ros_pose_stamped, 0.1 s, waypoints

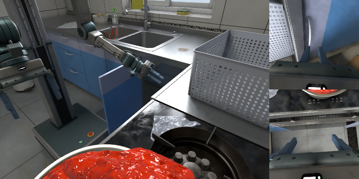R 550 -265 932, 43 -5 -90, 0 -100 5, 110. L 601 318 754, 85 28 -45, -47 0 -88, 25. Camera 1012 -362 1222, -55 62 -56, 76 64 -4
right_pose: {position: {x: 0.5504, y: -0.2653, z: 0.9322}, orientation: {x: 0.975, y: 0.005, z: 0.223, w: 0.025}}
right_gripper: {position: 0.1100}
left_pose: {position: {x: 0.6013, y: 0.3177, z: 0.7544}, orientation: {x: -0.651, y: 0.551, z: -0.274, w: 0.445}}
left_gripper: {position: 0.0253}

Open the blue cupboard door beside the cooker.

right_pose: {position: {x: 0.5502, y: -0.2656, z: 0.9323}, orientation: {x: 0.976, y: 0.004, z: 0.217, w: 0.027}}
left_pose: {position: {x: 0.6438, y: 0.3164, z: 0.7438}, orientation: {x: -0.648, y: 0.551, z: -0.284, w: 0.442}}
